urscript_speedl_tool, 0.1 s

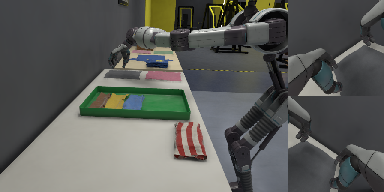R -169 372 2020, 1 100 0, -100 1 3, 54, tips 22 21 153, 30 95 155, 6 95 154. L -181 372 1820, 1 100 0, 100 -1 -10, 54, tips 21 -21 153, 30 -95 155, 6 -95 154. Base. Camera 465, 1 32 95, 100 -2 0

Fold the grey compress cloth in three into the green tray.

speedl(in_tool([-0.001, 0.053, 0.100, 0.01, 0.04, -0.06]), a=5) # right
rq_move(139) # right
set_thumb([0.000, 0.000, 0.000]) # right
set_index([0.000, 0.000, 0.000]) # right
set_middle([0.000, 0.000, 0.000]) # right
speedl(in_tool([0.007, -0.045, 0.109, -0.03, 0.00, -0.05]), a=5) # left
rq_move(139) # left
set_thumb([0.000, 0.000, 0.000]) # left
set_index([0.000, 0.000, 0.000]) # left
set_middle([0.000, 0.000, 0.000]) # left
set_base([0.000, 0.000, 0.00])
